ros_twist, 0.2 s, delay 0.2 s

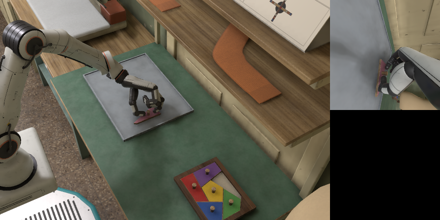R 637 23 822, -10 -66 -74, 99 -16 1, 15, tips 24 40 154, 24 93 156, 9 61 105, -14 57 94, -31 55 84. Camera 197 -930 1980, 32 60 -73, 88 -47 0

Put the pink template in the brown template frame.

twist: {linear: {x: 0.000, y: 0.000, z: 0.000}, angular: {x: 0.00, y: 0.00, z: 0.00}}
gripper: {position: 0.008}
thumb: {thumb_x: 0.000, thumb_y: 0.000, thumb_z: 0.000}
index: {index_x: 0.000, index_y: -0.009, index_z: 0.001}
middle: {middle_x: 0.000, middle_y: 0.000, middle_z: 0.000}
ring: {ring_x: 0.000, ring_y: 0.000, ring_z: 0.000}
little: {little_x: 0.000, little_y: 0.000, little_z: 0.000}
